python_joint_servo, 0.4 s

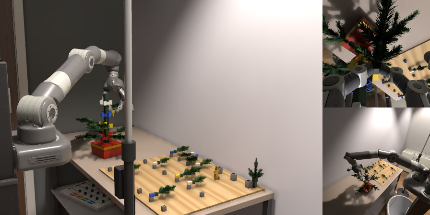R joints -44 60 6 40 -56 123 38, 547 450 1000, -11 -33 -94, 85 -52 9, 7, tips 0 -16 175, 30 94 176, 0 13 178, -30 94 176. Torso joints 738. Base. Camera -204 -1408 1436, 48 85 -21, 87 -49 1
arm.servo_j([-0.774, 1.044, 0.098, 0.692, -0.973, 2.148, 0.662])
arm.gripper.move(0.007)
arm.move_thumb(0.000, -0.016, 0.175)
arm.move_index(0.030, 0.094, 0.176)
arm.move_middle(0.000, 0.013, 0.178)
arm.move_ring(-0.030, 0.094, 0.176)
torso.move(0.738)
base.move(0.000, 0.000, 0.000)

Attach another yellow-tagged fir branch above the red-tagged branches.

arm.servo_j([-0.796, 0.994, 0.136, 0.849, -0.908, 1.996, 0.788])
arm.gripper.move(0.000)
arm.move_thumb(0.000, -0.008, 0.172)
arm.move_middle(0.000, -0.001, 0.171)
